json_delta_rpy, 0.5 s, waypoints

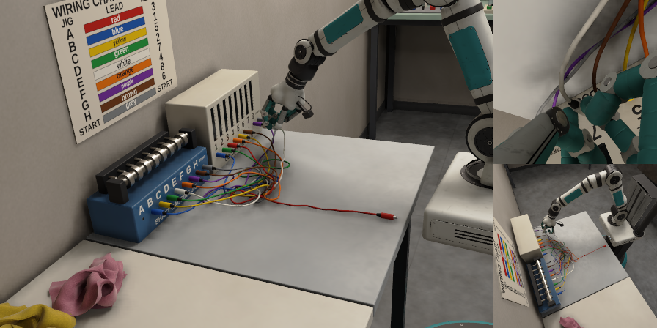R 675 -57 70, 47 8 -88, 87 14 48, 18, tips 0 28 100, 26 -8 108, 12 5 142, -10 4 141, -26 -9 108. Camera -70 1227 666, 50 -75 -43, -85 -52 -8

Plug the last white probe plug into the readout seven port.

{"arm": {"position": {"x": 42.3, "y": -11.8, "z": -18.3}, "rotation": {"roll": 0.0, "pitch": -1.7, "yaw": -7.7}, "grip": 0.02, "thumb": {"thumb_x": 0.0, "thumb_y": 0.0, "thumb_z": -0.1}, "index": {"index_x": 0.1, "index_y": 0.0, "index_z": 0.1}, "middle": {"middle_x": -17.0, "middle_y": -2.6, "middle_z": -7.8}, "ring": {"ring_x": 17.3, "ring_y": -1.5, "ring_z": -8.1}, "little": {"little_x": 0.2, "little_y": 0.1, "little_z": 0.6}}}
